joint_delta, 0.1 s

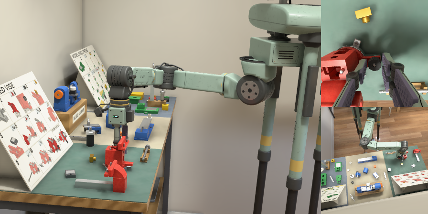R joints 41 88 -81 103 -88 96 81, 720 99 845, 0 7 -100, -34 -94 -6, 29. Torso joints 621. Base. Camera 836 1540 1355, -17 -96 -24, -99 16 4

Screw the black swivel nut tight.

R500500500500500500500471 B500500500
